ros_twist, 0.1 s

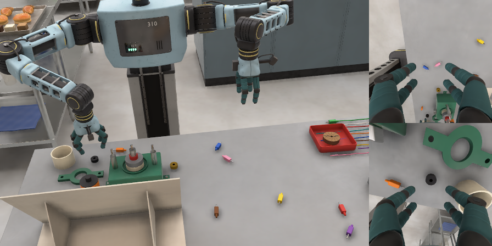R 376 -220 64, -16 -5 -99, 31 -95 0, 57, tips 19 -36 131, 19 36 131, -19 36 132, -19 -37 131. L 413 325 236, 0 0 -100, 100 0 0, 54, tips 19 35 131, 19 -35 131, -19 -35 131, -19 34 131. Base. Camera 1477 76 885, -82 3 -57, 8 99 -6

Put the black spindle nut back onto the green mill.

right_twist: {linear: {x: 0.000, y: -0.004, z: -0.066}, angular: {x: 0.00, y: 0.00, z: 0.00}}
right_gripper: {position: 0.049}
right_thumb: {thumb_x: 0.000, thumb_y: 0.050, thumb_z: 0.000}
right_index: {index_x: 0.000, index_y: -0.049, index_z: -0.001}
right_middle: {middle_x: 0.000, middle_y: -0.050, middle_z: 0.000}
right_ring: {ring_x: 0.000, ring_y: 0.049, ring_z: -0.001}
left_twist: {linear: {x: 0.000, y: 0.000, z: 0.000}, angular: {x: 0.00, y: 0.00, z: 0.00}}
left_gripper: {position: 0.054}
left_thumb: {thumb_x: 0.000, thumb_y: 0.000, thumb_z: 0.000}
left_index: {index_x: 0.000, index_y: 0.000, index_z: 0.000}
left_middle: {middle_x: 0.000, middle_y: 0.000, middle_z: 0.000}
left_ring: {ring_x: 0.000, ring_y: 0.000, ring_z: 0.000}
cmd_vel: {linear: {x: 0.000, y: 0.000}, angular: {z: 0.00}}
